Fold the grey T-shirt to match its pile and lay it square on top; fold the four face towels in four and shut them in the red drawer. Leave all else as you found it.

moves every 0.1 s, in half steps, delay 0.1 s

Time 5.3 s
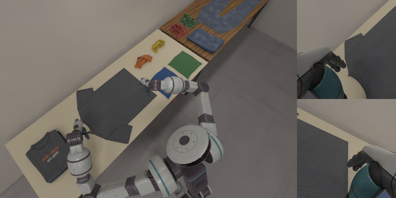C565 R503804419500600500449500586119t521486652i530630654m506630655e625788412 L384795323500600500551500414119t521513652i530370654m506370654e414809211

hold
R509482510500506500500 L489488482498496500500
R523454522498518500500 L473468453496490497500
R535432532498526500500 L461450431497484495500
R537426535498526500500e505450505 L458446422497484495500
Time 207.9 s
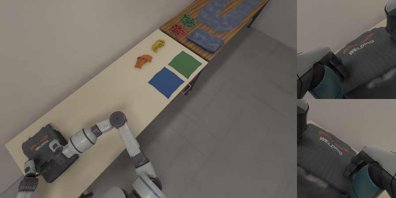C565 R331824294487598512428483567045t521525653i530591655m506591654e456766333 L299821261487599512572517433046t521475653i530409655m506409654e325766120

hold
hold
R500506500 L500506500
R500510500 L502510500
R500514500 L500512500
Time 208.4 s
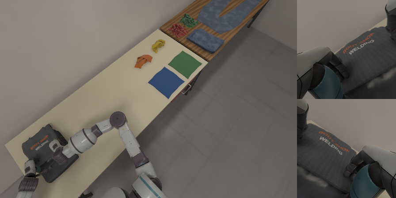C565 R331824294487598512428483567045t521525653i530591655m506591654e456767333 L298822261487599512572517433046t521475653i530409655m506409654e325766121

R498516500t500499500 L500514500
hold
hold
R500508502 Lt500500501i500501500
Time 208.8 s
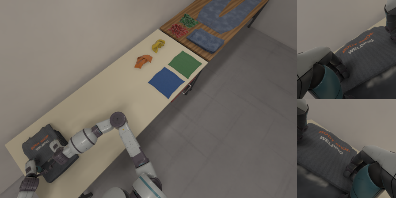C565 R331825294487599511428483567045t521526653i530591655m506591654e455768333 L299823261488599512572517433046t521475653i530408655m506409654e325767121

hold
Rt500498500 L498506502t500501501m500500501
Ri500500499
Rt500498501
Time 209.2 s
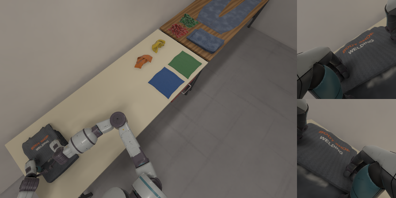C565 R331825294487599511428483567045t521525653i530591655m506591654e455768333 L299823261488599512572517433046t521475654i530409655m506409655e325767121

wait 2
Rt500498501 Lm501500500
Ri500500501
Lt500501500
Rt500497500 Lm500500499
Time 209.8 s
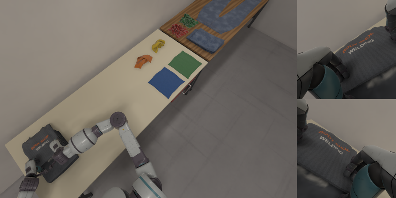C565 R331825294487599511428483567045t521525654i530592655m506591654e455768333 L299823261488599512572517433046t521475654i530409655m506409655e325767121

Rm500501501 Lt500501499
hold
hold
Lm499500500
hold
hold
Rt499497500
Ri500499499m500500499 Lt499500501m500500501
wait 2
Rt500498500
Rt500502500i500499501m500498501 Lt500499500i500501500m500501500
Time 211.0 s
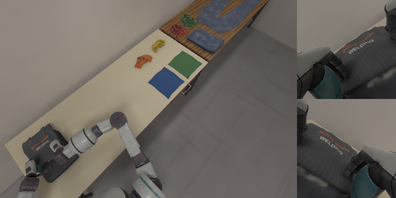C565 R331825294487599511428483567046t521524653i530591654m506591654e455768333 L299823261488599512572517433046t521475654i530409655m505409655e325767121

R498506502i500500501m500500501 L496504501t501495499i500503499m500502499
R495504503t501507499i500497500m500499500 L495504503t501491498i500506499m500503499
R493504505t501511499i500493499m500497499 L495502505t501488498i500507499m500504499
R495504505t501509499i500495499 L495502505t500495500i500504500
R495502505500500498500t500509499i500494499m500496500 L495500505498500498500t500494499i500505499m500504499
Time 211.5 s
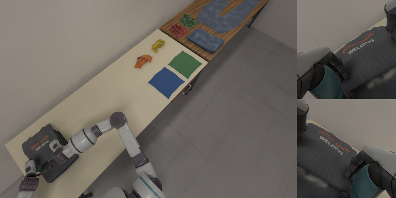C565 R331825294487599511428483567035t522532652i530587654m506589654e455768333 L298823261487599512572517433032t522465652i530414654m505412654e325767121

R495502505498500498500t500503500i500497500 L495500503496500497500t500495499i500506499m500504500
R493500505495500495500t500506499i500494499m500496500 L495500505495500495500t500494499e498486514
R495500505493500493500t500506499i500494499m500496500 L495500505493500493500i500505499m500503500
R495500503493500493500t500506499i500494499 L495500505493500493500t500497500m500503500
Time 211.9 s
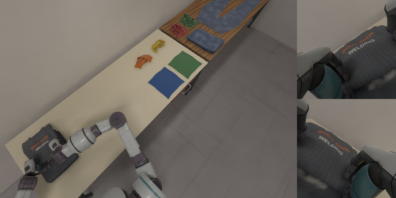C565 R330824295490599510427486567024t522538652i530583654m506584654e455767332 L297823262490599509572514433022t522460651i530419653m506417653e325766123

R495504503491500492500t500504499i500495499m500497499 L493504503491500490500t500497500i500504500m500503500
R493500505491500490500t500504499i500495499m500497499 L493500505491500490500
R493500505490500488500m500497500 L493500505489500490500t500497499i500504500m500503500
R493500505489500490500 L493500505491500490500t500496499i500504499m500503500
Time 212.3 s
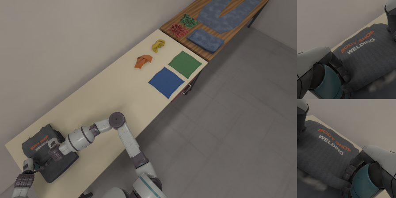C565 R329824296496600505427494568016t522543651i530578653m506581653e454767331 L297822263495600504573506432016t522457651i530422653m506420653e324764126

R495502505493500493500t500503500i500497500m500498500 L493502505493500491500
R498502502m500498500 L497502504i500503500m500502500
R498502500498500498500t500503500i500497500m500498500
Rt500504499i500497499m500497500 Lt500497500m500502500
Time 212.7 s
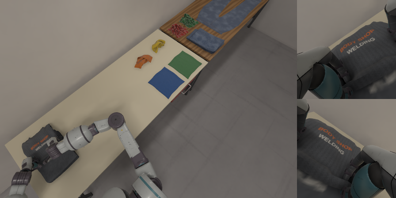C565 R328824296500600501427499568013t522544651i530576653m506579653e452766331 L296822263500600500573500432011t522455651i530425653m506422653e324763129

Rt500504499i500496499 Li500503499
R500504500t500504499m500497500 Lt500496499m500503500
Li500504499
hold
Ri500497500
Rt500504499 Lm500502500
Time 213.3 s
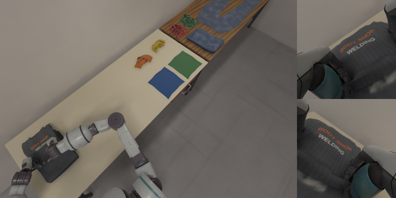C565 R328824297500600500427500568009t522546651i530574653m506577654e452766331 L296822263500600500573500432006t522453650i530428653m505424653e324763129

Ri500496499m500498499
Rm500497499 Lt500497500
hold
Li500503500m501502500
Rm500498500 Lt500497499m501503499
Rt500504499 Lt500496499
Li500504499m500503499
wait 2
Lt500496499m500502500
hold
Lm500502500
R502500498 L500500498
R505494497 L503494494498500500500i500504499m500502500
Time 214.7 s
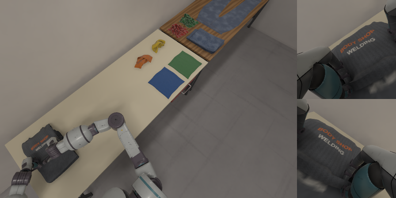C565 R328824297500600500427500568006t522547651i530573653m506575653e452766330 L296822263500600501573500432003t522451651i530429653m506427653e324763129

R507488493i499497499 L506488491t500495499
R510484491 L510484491m500502499
R514488488i500497500m500498500 L512488490i500504499m500503499
R516494487502500502500 L514494486502500502500t500496499
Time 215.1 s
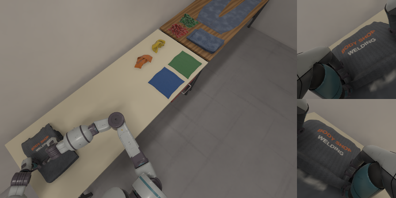C565 R330822295500600500427500568005t522548651i529573653m506575653e453766331 L297820262500600500573500432001t522450651i530430653m506428653e324762128

R517500485t500503499 L515498484504500503500
R515500484502500502500t500504499i500496499m500498499 L517500485504500503500t500495499i499505499
R515500484504500503500 L517500485m500502500
R516500487 L517500485502500502500t500495498
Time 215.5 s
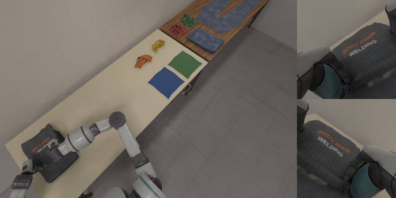C565 R333821292498600501427498568004t522548651i530572653m506574654e454766332 L300819259498600502573502432000t522450651i530430654m506430653e325763124

R517500485502500502500t500504499e506492503 L517500485502500502500t500494498i500506498m500503500
R515500484502500502500m500498500 L517500485502500502500
R515500484504500503500 L517500485502500502500m500502499
R517500485i500496499 L517500485t500493498i500506498m500502499e505494483
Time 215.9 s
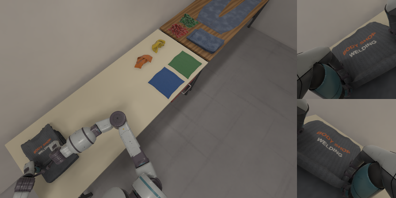C565 R336821290496600503427495568003t522549651i530572653m506573653e456765333 L303819256496600503573505432000t522450652i530430654m506431654e325763120

R517500485502500500500t500505499 L515500484502500502500
R516500487502500502500m500498499 L514498486
R516500487i500495499 L516500487502500502500
R516500487m500497499 L516500487502500500500i500507498
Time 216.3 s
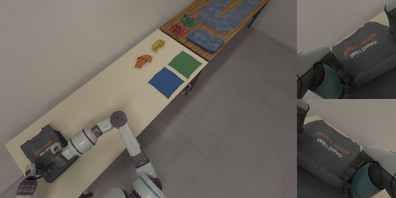C565 R339821286495600505427493568002t522549651i530572654m506573654e457765333 L306819253495600504573507432000t522450652i530430654m506431653e327763117

R515500484502500500500 L517502485502500500500
R515502484t500506498i499495498 L515500484502500502500
R515500484502500502500 L517500485502500502500
R517500485502500502500 L517500485502500502500
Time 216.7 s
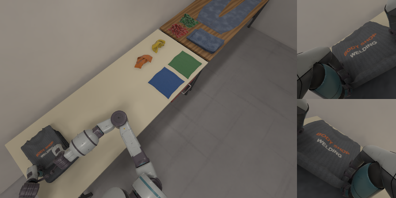C565 R342821284494600506427491568002t522549651i530571654m505572653e457765333 L310819250493600506573509432000t522450652i530431654m506431653e328764113

R517500485e502492500 L517500485
R517500485502500500500 L515500484502500500500
R514500486 L517500485502500500500
R517502485502500500500 L517502485502500502500
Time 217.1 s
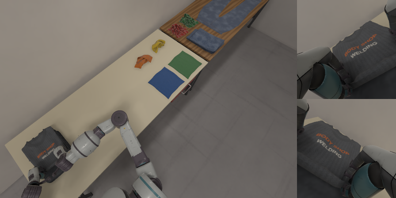C565 R345820281492599507427489568002t522549651i529571654m505572653e458764334 L313819247492599507573511432000t522450652i530431654m506432653e329764109

R514502486502500502500 L516500487
R516500487502500502500 L515500484502500502500
R517500485502500500500 L517500485
R517500485502500500500 L517500485
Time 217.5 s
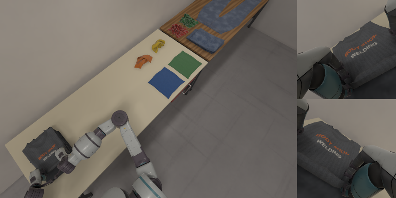C565 R349821278491599508427487568002t522549651i529571654m505572653e459765334 L316819244491599508573513433000t522450652i530431654m506432653e330765106

R510500488 L512500490
L505500495
R500500500 L500500500500500500500
hold
